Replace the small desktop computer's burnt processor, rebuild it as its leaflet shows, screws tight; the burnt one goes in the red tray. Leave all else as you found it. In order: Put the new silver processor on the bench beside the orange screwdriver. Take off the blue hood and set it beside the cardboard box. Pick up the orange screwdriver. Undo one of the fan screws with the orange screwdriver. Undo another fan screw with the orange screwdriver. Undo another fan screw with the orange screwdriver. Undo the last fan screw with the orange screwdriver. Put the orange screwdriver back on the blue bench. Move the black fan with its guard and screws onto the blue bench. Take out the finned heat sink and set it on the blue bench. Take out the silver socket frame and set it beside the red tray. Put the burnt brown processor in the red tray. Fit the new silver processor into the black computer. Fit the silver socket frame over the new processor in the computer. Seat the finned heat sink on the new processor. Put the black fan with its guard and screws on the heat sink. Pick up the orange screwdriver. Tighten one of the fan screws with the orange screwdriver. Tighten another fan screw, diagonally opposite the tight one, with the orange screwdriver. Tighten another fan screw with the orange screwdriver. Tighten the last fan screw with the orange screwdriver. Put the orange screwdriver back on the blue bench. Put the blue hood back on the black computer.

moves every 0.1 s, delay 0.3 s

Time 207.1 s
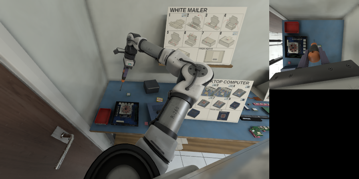C545 R482597382468595497490500600031e550549309 E484545

R484524519505545508500e505501496
R482526516507544507500e496488498
R482526512507542506500e486478501
R483524509507538505500e482486508
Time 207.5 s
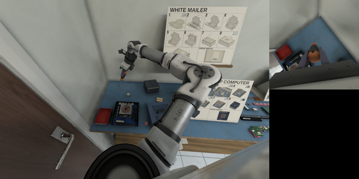C545 R479604391464591522553500584031e554549306 E484545

R485523508507536503500e483505517
R486523508508536502500e484524525
R488522506507529502500e487534525
R492520501504517501500e493530517
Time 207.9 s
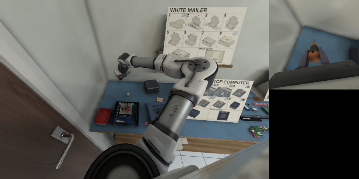C545 R472615396478585548591500541031e550544307 E484545

R498521492501507500500e498519508
R501524482498502499500
R502530475496500499505
R502535474495500499500
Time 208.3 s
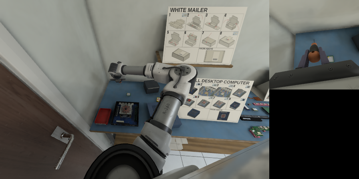C545 R468624397495581558600500507031e545555315 E484545

R502538476494500500500
R502539479494500500500
R502538484495500499500
R501536487496500499500
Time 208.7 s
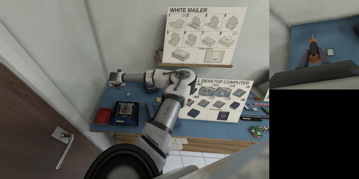C545 R469636388496583556600500506031e547560316 E484545

R500529491
R500520495
R500511497
R500504499
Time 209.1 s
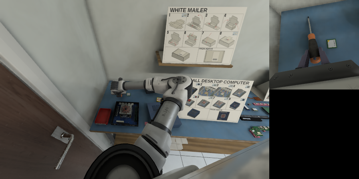C545 R469651381497586551600500507032e548568317 E484545

R500502499499500500515
hold
hold
hold
hold
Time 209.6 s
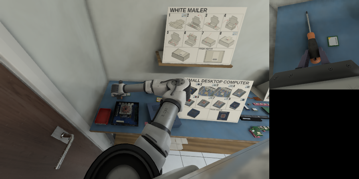C545 R469655381497586551600500507031e548571317 E484545

R500500501499500500500
hold
hold
hold
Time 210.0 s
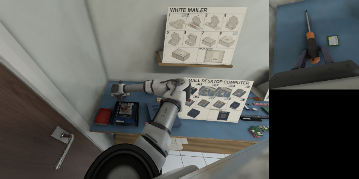C545 R469655380497586550600500507047e548571317 E484545

R500492497
R501482494
R501469490e504478493
R502462486499500500509e507471489
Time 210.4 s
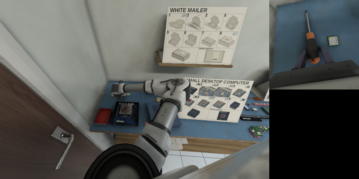C545 R469655380497587550600500507047e548571317 E484545

R506463477495501499500e508469486
R511468469489503499520
R514474462485504499500
R516478458483504500531
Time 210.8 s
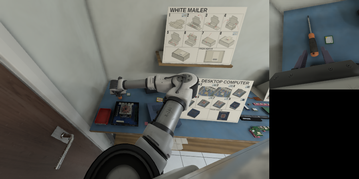C545 R470642375497587549600500506047e550563314 E484545

R517480455482504500500
R517481455482504500515e516494481
R516482457482504500500e515499483
R515485460483504500505e513500485
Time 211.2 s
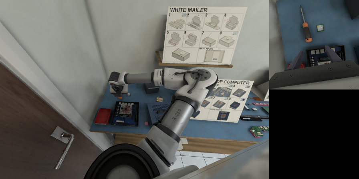C545 R476631359499595530600500501078e555553307 E484545

R512492467486503500500
R509501476489502500500
R506513486
R503521494
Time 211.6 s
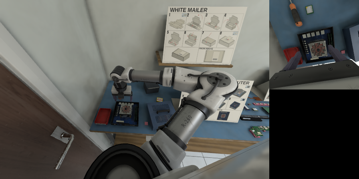C545 R482624342500600507600500495094e561551299 E484545

R501522498
R500517499
R500510500
hold
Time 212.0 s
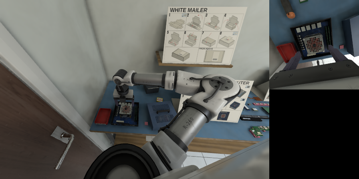C545 R484629337500600500600500494094e563553297 E484545

hold
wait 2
R500508500
R501515500
R501519500
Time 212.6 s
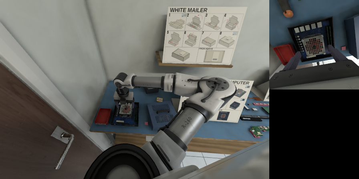C545 R484633337500600500600500494094e563555298 E484545

R501517501
R500515500
R500513500
R500508500
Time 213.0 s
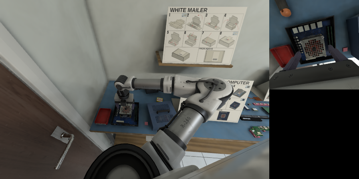C545 R484638337500600500600500494094e563558299 E484545

hold
hold
R500499500500500500460
R500500500500500500460
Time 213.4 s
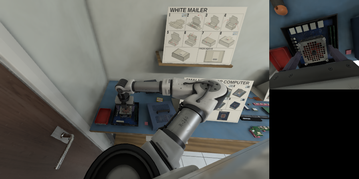C545 R484643337500600500600500494094e563560300 E484545

R500500500500500500460
hold
R500500500500500500460
R500500500500500500490
R500500500500500500490
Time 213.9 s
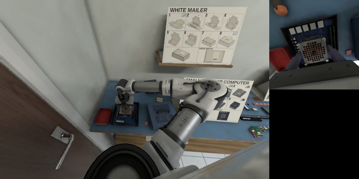C545 R484643337500600500600500494080e563560300 E484545

R500500500500500500490
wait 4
R500498500
R500496500
R500495500
R500496500
hold
R500498500
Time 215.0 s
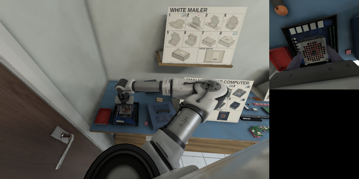C545 R484643337500600500600500494079e563560300 E484545

hold
hold
hold
hold
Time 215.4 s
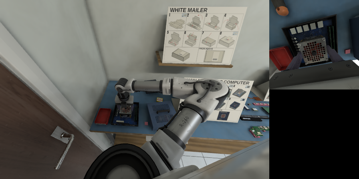C545 R484642337500600500600500494079e563559300 E484545

hold
R500490500
R501481502
R507475510
R514476521
R522489533
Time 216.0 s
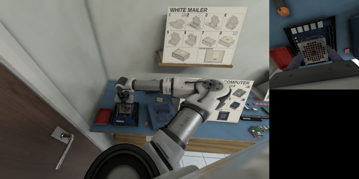C545 R484639337500600500600500494079e563558300 E484545

R527505541
R530515544
R530516545
R529516544
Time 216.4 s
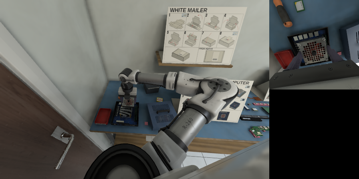C545 R491632347500600500600500494079e564555297 E484545

R528517543
R524524537
R519532529
R510532516
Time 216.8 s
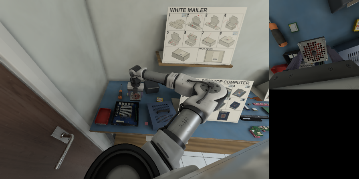C545 R504639365500600500600500494079e564562300 E484545

R503527506
R500520501
R500514499500500500500
R500508499
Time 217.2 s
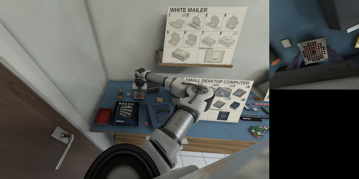C545 R510651375500600500600500494079e562570304 E484545

hold
hold
R499501500
R499500500500500500511
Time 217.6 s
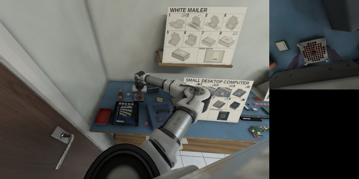C545 R510656375500600500600500494079e561573305 E484545

hold
hold
R500500500
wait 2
R500499500
R500493500e501500499
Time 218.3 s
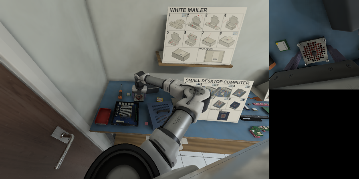C545 R510656375500600500600500494090e561573305 E484545

R500484500
R499472497
R495463493
R488464481
R480470471500500500503
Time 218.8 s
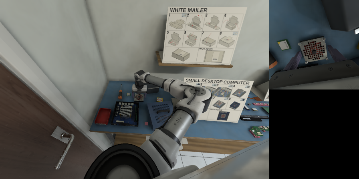C545 R510653375500600500600500494090e562572305 E484545

R476477464
R474482461499500500504
R474484459
R474484459
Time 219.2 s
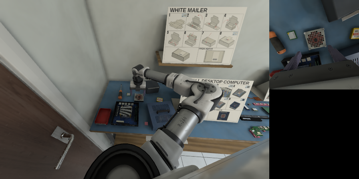C545 R506639368500600500600500494090e563563301 E484545

R474484460
R474486462500500500500
R479494468
R484503476
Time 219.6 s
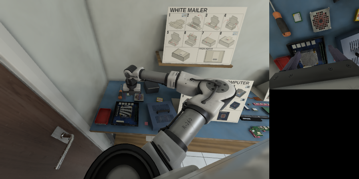C545 R495631352500600500600500494094e564556297 E484545

R490514486
R495521494
R499522499
R500517500
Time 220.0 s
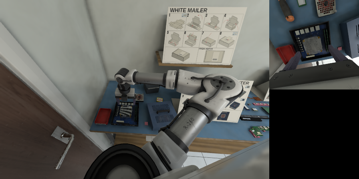C545 R486628338500600500600500494094e563552297 E484545

R500509500
R500503500
hold
hold
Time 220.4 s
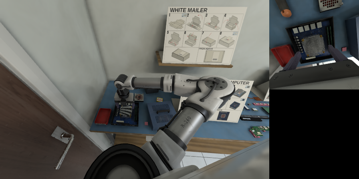C545 R484636337500600500600500494094e563556299 E484545

R500500500
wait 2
R500509500
R500517500e501512504
R500520500
R500518500
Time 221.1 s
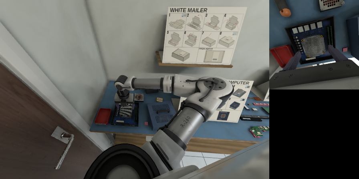C545 R484637337500600500600500494094e563556299 E484545

R500516500
R500513500
R500508500
R500503500
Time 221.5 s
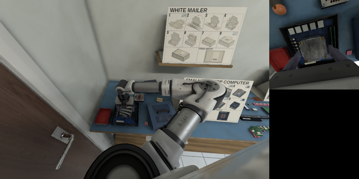C545 R484646337500600500600500494094e563561301 E484545

hold
R500500500500500500460
R500500500500500500460
R500500500500500500460
hold
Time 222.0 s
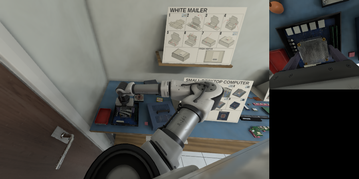C545 R484648337500600500600500494094e563563302 E484545

hold
R500500500500500500490
R500500500500500500490
R500500500500500500490
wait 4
R500491500
R500481500
R499468501
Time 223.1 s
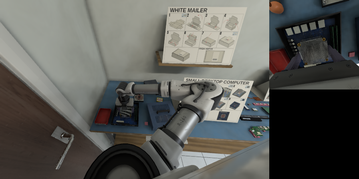C545 R484648337500600500600500494085e563563302 E484545

R496460504
R486465515
R475478528
R468494536
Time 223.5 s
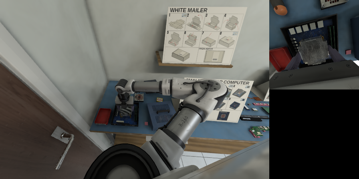C545 R484641337500600500600500494085e563559300 E484545

R466504539
R465508539
R465508539
R465508539
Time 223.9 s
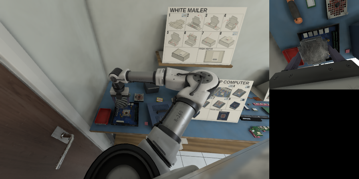C545 R476632347500600499600500494085e554555308 E484545

R466509539
R466510539501500501500
R467512538
R473521531
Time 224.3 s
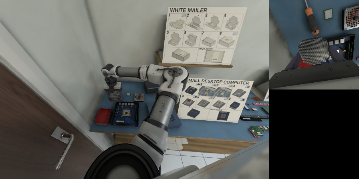C545 R461635363501600499600499494085e538560321 E484545

R481529522
R490530512
R497524505
R501518501
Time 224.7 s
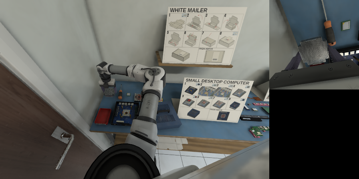C545 R448641378500600499600500494085e522566330 E484545

R501512500
R500506499
hold
hold
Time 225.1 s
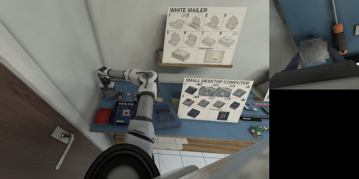C545 R446652381500600500600500494085e518573331 E484545

R500500500
R500500500500499500511
hold
R500500500500500500500
hold
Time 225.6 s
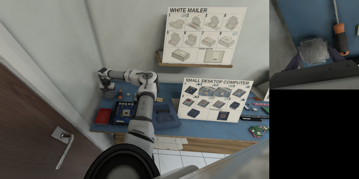C545 R446653381500600500600500494085e518573332 E484545

R500499500
R500492500
R501482499
R505469494
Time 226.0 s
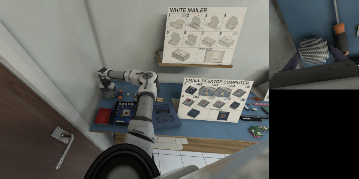C545 R446653381500600500600500495096e517573332 E484545

R512462487500500500491e519481492
R523469475
R532483465499500500485
R537492459
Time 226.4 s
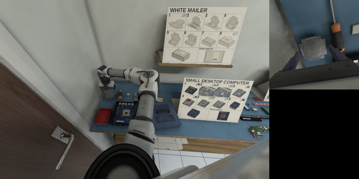C545 R446646380500600500600500495096e519569331 E484545

R538495457500501500489
R538495457
R537496458499500500494
R537496458
